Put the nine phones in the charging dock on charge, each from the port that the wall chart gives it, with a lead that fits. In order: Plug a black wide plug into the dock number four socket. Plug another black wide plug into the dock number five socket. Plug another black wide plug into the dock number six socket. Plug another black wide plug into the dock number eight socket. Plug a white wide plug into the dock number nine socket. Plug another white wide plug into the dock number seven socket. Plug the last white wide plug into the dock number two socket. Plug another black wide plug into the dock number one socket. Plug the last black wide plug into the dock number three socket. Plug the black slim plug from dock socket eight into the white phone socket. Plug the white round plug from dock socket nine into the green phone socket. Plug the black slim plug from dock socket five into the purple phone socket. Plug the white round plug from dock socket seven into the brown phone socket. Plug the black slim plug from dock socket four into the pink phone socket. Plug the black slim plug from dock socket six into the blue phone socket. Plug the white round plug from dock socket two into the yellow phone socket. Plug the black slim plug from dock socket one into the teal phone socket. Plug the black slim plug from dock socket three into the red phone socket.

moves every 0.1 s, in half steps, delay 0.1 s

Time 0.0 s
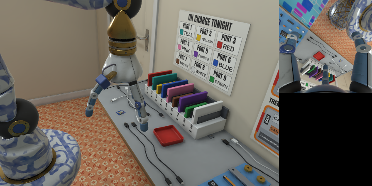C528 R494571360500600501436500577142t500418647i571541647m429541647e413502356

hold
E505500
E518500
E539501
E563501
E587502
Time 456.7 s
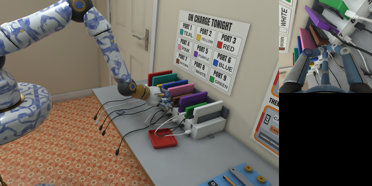C528 R539622458575550543456587477001t500497645i511505646m491504647e451521440

Rt500510495i480492488m522491486
R503500503i479491487m523490485
R505500503t500510494
R507502504
R507502504
R509500504
R509500506
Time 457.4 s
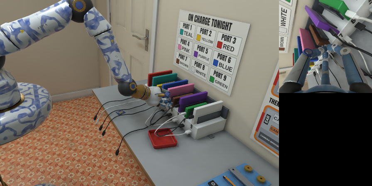C528 R540622458575550543456587477001t500497645i511505646m491505647e451521440

R511500507
hold
R509500504
hold
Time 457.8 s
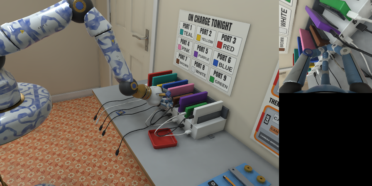C528 R541622458575550543456587477001t500497645i511505646m491505647e451521440

hold
R503500503t500512493i475488483m527487480
R500500500i477488484m525488482
R500502500t500504498i491496496m509496495
Rt500499500i500501500m500501500
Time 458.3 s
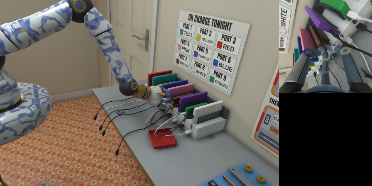C528 R541622458575550544456587477000t500498645i511505646m491505647e451521440

Ri501501500m499501500
Rt500498500i501501500m499501500
Rt500498499i501501499m499501499
Rt500497500i502501500m498501500
R500500500i502502500m498501500
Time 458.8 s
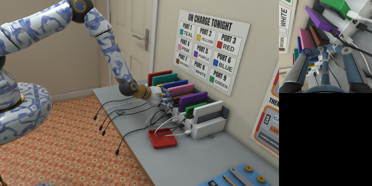C528 R541622458575550544456587477007t500495644i513507646m488506647e451522440

Rt500499500i501501500m499501500
R497496497t500496501i499500500m501500500
R495492497t500495501i498499500
R491488496t500495501i497499500
R487484494t500494501i500501500m498501500
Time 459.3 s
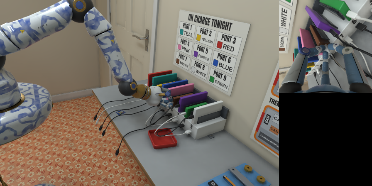C528 R540621458575550544456587477011t500490645i514508647m488507647e451521440

R484482492t500494501i502501500m497502500
R482480491
R484482492i502501500
R487486493
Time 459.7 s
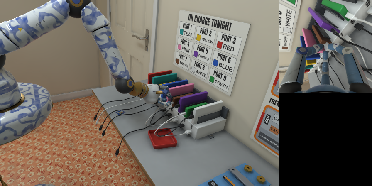C528 R537618456575550544456587477017t500483647i515508647m486508647e449517439

R493490496
hold
hold
hold
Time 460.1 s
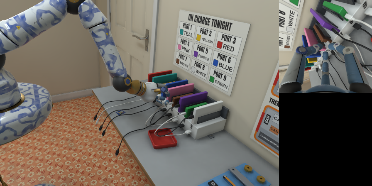C528 R535616456575550544456587477019t500483647i516509647m485509647e448514439

hold
R491484494
R480468489t500497500i502501500m498501500
R471452486t500495500i503502500m496502500
R467442483t500496500i503502500
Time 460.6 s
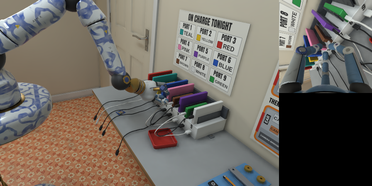C528 R533612454575550543456587477020t500482647i516509647m485509647e446511438

R462428480
R458420479
R456416478
R458416479
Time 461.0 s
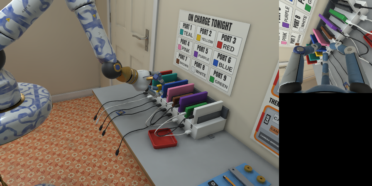C528 R525598450575550544456587477027t500478647i519511647m481511647e436498434

R462422480
R466430481
R473444485
R480458489
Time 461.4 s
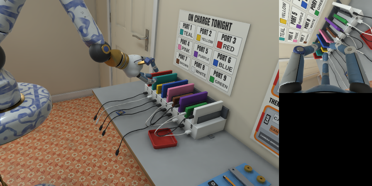C528 R517582446575550544456587477028t500478647i519511647m481511647e422485427

R489476493
hold
hold
hold
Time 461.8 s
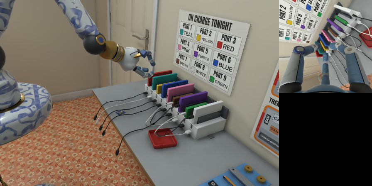C528 R514576444575550544456587477028t500478647i519511647m481511647e417481423

hold
R498504501501502502500
R496512501504504507500e504500493
R489526501507506514500e509502490
R482540499511510521500
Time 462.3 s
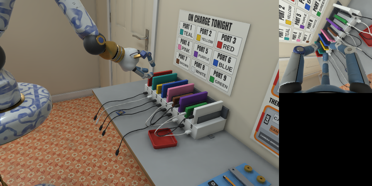C528 R513577445574551543454586478028t500478647i519511647m481511647e417481423

R475552500515514531500
R467564500519520538500
R459572497522526543500e522510487
R451580497523530547500e526512480
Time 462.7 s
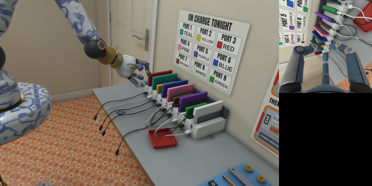C528 R508588444567561542435576493028t500478647i519511647m481511647e420483422

R443584495523536554500e528514479
R437584496522542558500e531516477
R428582498521546559500e532516471
R422578496521552559500e532518467
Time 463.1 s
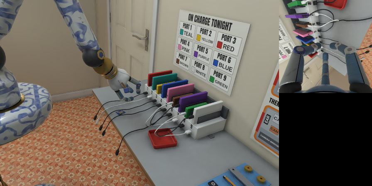C528 R496606444551577538414545523028t500478647i519511647m481511647e427486418

R420572497520556559500e531522461
R420564497516560558500e531522454
R419554499512564555500e530522450
R423544500511566553500e529524446
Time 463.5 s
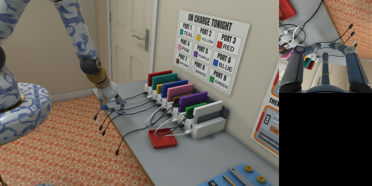C528 R479622443529590533421503562028t500478647i519511647m481511647e433490411

R431534502508566548500e524526440
R439524503507568543500e521528435
R447516505505568536500e518528432
R457506505504566532500e512528431
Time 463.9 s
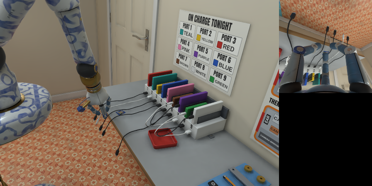C528 R464629443512595529464477590028t500478647i519511647m481511647e438494400

R472498505504566526500e508526432
R480492505505566522500e503524435
R491486504504562516500e500524438
R499482502505560512500e495520441
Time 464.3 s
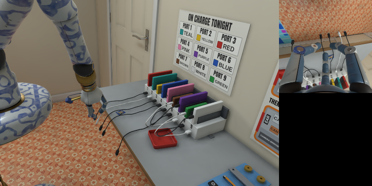C528 R457629443506596526514473595028t500478647i519511647m481511647e439499387

R506478502506556508500e492518446
R510476501507552506500e488516451
R513476499507548504500e488514458
R515478498506542502500e489512464
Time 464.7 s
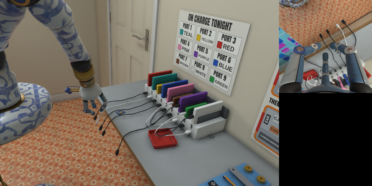C528 R458624444511596526553472580028t500478647i519511647m481511647e438503376

R515480498506536500500e490510468
R513482497506528500500e490508475
R509484498504520499500e491506481
R506490500502514499500e495504488
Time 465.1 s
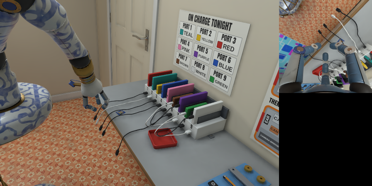C528 R461620443517595527573470561028t500478647i519511647m481511647e436505369

R504496499
hold
hold
hold
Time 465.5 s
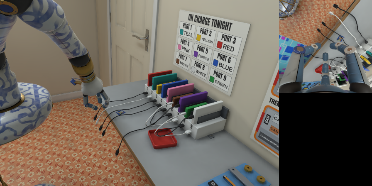C528 R462618443519595526576469556028t500478647i519511647m481511647e435505367

R494512500502500501500
R489528501
R490546499
R492558498
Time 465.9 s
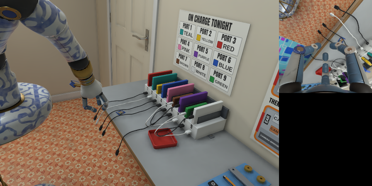C528 R461622443519594527577468556028t500478647i519511647m481511647e437508367

R493564496
R493562496
R494554498
R496542499
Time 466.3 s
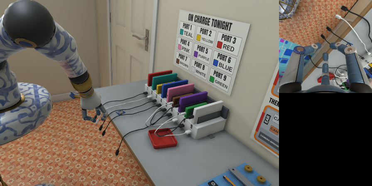C528 R459636442519594528577468556028t500478647i519511647m481511647e444521364

R496524499
hold
hold
R500500500
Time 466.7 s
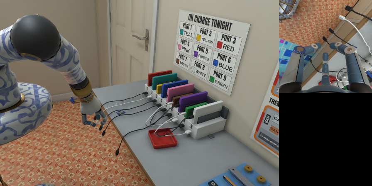C528 R459640442519594527577468556028t500478647i519511647m481511647e447528363

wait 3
R504512501502500501500
R508524502504500499500
R510534503506500500500
R510538501508498502500
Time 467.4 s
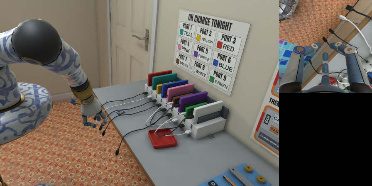C528 R460643443519594529577468556028t500478647i519511647m481511647e448532362

R510536501508498502500
R510530501
R506516500502500499500
R500506500
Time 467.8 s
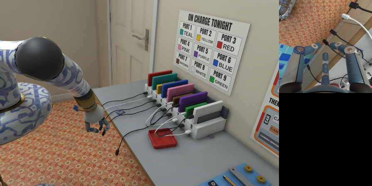C528 R462650443518593533576466555028t500478647i519511647m481511647e449540360

hold
hold
hold
R503510505499502504500
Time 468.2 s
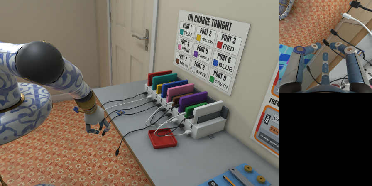C528 R462651443518592534576465554028t500478647i519511647m481511647e448541359

R505522512497504505500
R507528512497504503500
R506526510
R504524507499502502500
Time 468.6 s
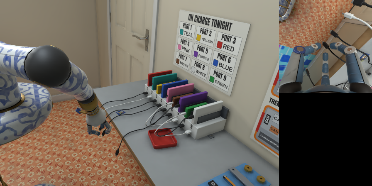C528 R463655445516593532578468553028t500478647i519511647m481511647e451544362

R504520509
R502512507500500500500
hold
hold
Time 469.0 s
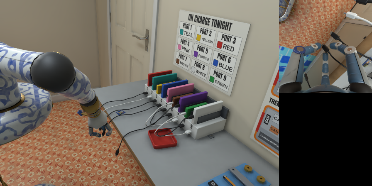C528 R464659447516593532579469553028t500478647i519511647m481511647e453549364

hold
Rt500505500i496498500m505497500
hold
Rt500505500i496497500m505497500
Rt500505500i496497500m506497499
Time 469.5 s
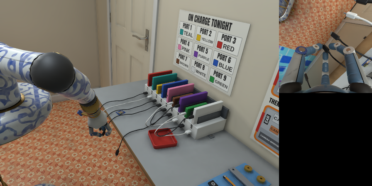C528 R464659447516593532579468553020t500482647i516509647m485508647e453549364

Rt500505500i496497500m506497500
Rt500505500i495498500m505497500
Rt500505500i499500500m500500499
hold
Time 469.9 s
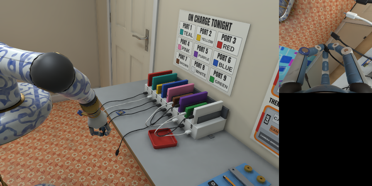C528 R464659447516593532579468553011t500488647i514507648m488506648e453549364

Rt500503498i492496496m509496496
Rt500506496i487493493m514493494
Rt500508495i484491491m517491492
Ri484493492
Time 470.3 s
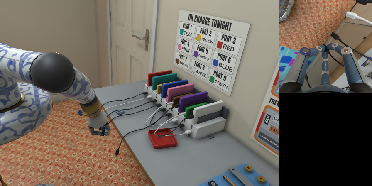C528 R464659447516593532579468553007t500491646i513506647m490505647e453549364

Ri484494492m515494492
Ri485495492m515495492
hold
Rt500506497
hold
R501490498496498501500
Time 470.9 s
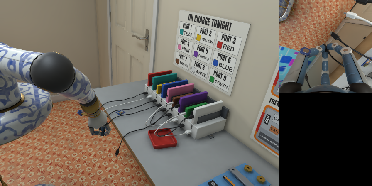C528 R464659447516593532579468553007t500491645i513505647m490504647e453549364

R502474499491496504500i484496492m515496492
R504454501484494506500
R505438503479492509500
R507426504474488512500i484496492m516496492e502388579
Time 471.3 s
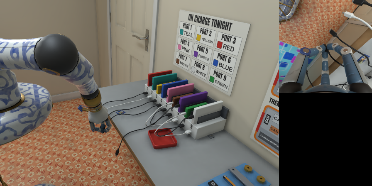C528 R464652446512596524578475558006t500491645i513506647m490504647e454539369

R510418503470484513500t500505497e491400572
R512418503472478511500e485426548
R512428503477472510500e488456530
R515440500481468508500e492476516
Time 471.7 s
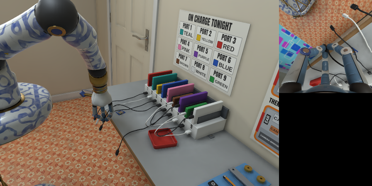C528 R466636446504600506570493571006t500492645i513506647m490505647e453519383

R516452500486464507500t500504498
R517460498488462507500m517496491
R517462498488462505500
R516462500488464505500
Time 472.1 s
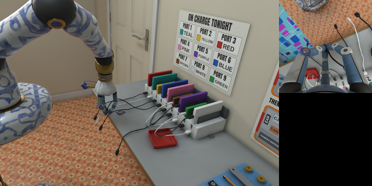C528 R469626445499600497549503587006t500492645i513506647m490505647e451515385

R516462500490464506500i483496492e501498504
R517462498491464504500e501500502
R518464496491464504500t500503499
R518466501489464503500m517497491
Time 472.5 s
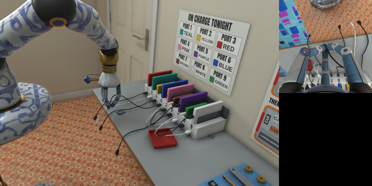C528 R473618445498599489524511596006t500492645i513506647m490505647e451514386

R518470503489464501500
R518476503488464499500i483496491
R520482503488464499500
R521486506488464497500e505502520
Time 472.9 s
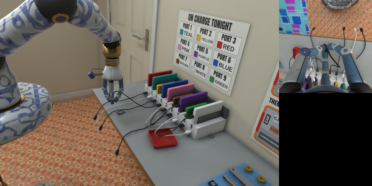C528 R477612445502598481497519598007t500492645i513506647m490505647e451512389

R521490508489464495500e506502518
R521492508489464493500t500502499m518497491e505500520
R521494508487464493500e503496519
R521494506487464493500i483497491
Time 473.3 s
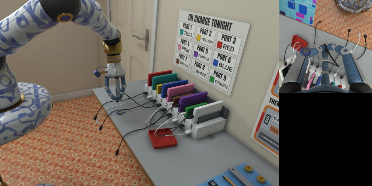C528 R481610446511596475472527592007t500492645i513506647m490505647e452513393

R521492506489464493500
R521492506489464493500
R521492506489464493500
R521494508489464495500
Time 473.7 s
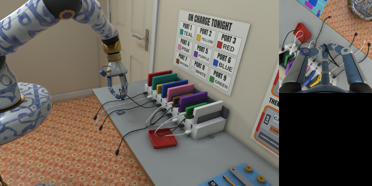C528 R486609447523593472451536579007t500492645i513506647m490505647e452512397

R519494507489464495500e500500506
R519494505487464493500e501500504
R519494505487466493500i482497491
R521494508487466493500
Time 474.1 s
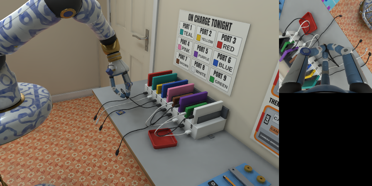C528 R491607449534590472434544560007t500492645i513506647m490505647e452511398

R521496508487466493500
R519496507486466490500
R518498509484466490500
R513498507486474492500e502502509
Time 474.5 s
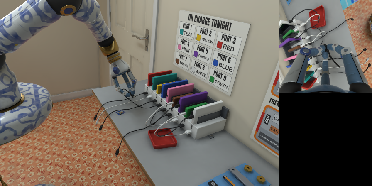C528 R496606450546584473424554538007t500492645i512506647m490505647e451510401

hold
hold
hold
R500500500
R506500502497492497500m518497490
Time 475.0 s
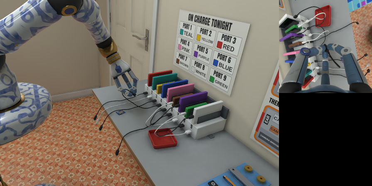C528 R497606451551582473423557529007t500492645i512506647m490505647e452510402

R511500505489480493500t500501499
R514500508484472490500
R516502510482468489500
R518502511482468489500
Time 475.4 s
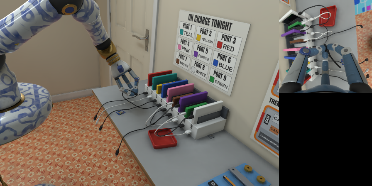C528 R499606452557578475423562515007t500491645i512506647m490505647e451510404

R518500509480468489500
R516500508480468489500e504504509
R516500508482468489500e503506505
R516504508480470489500e504506509
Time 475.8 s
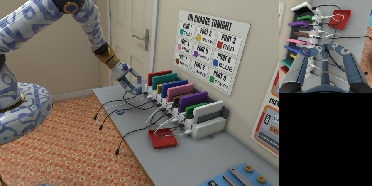C528 R503606455569569479428568488007t500491645i512506647m490505647e452510407

R516504508478472488500
R516506510476474488500
R516508508472478488500t500501500
R516512508470482488500
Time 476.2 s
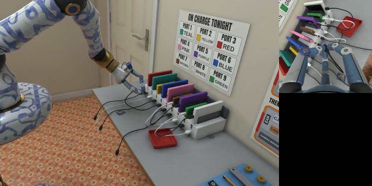C528 R507607457578560485439570463007t500491645i512506647m490505647e452511410

R516514508468484487500
R514514508466486487500e514530541
R513514507466488489500i482496491e512532542
R513516507466490489500e511536546
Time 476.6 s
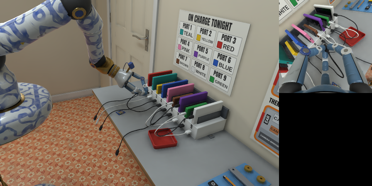C528 R511610458585549482451564440007t500491645i512506647m490505647e455516418

R513516507466490487500e509536546
R513518507466490487500e507536545
R514518508464488486500e505536545
R513516507464488486500e503536542
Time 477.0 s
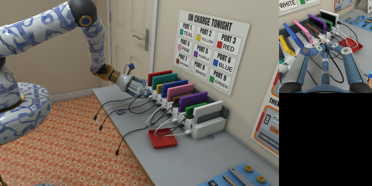C528 R514613459590538478460552425007t500491645i512506647m490505647e456523428

R513516507466490489500e502536540
R513516507466490489500e500538537
R513516507466490487500
R513516507466488487500
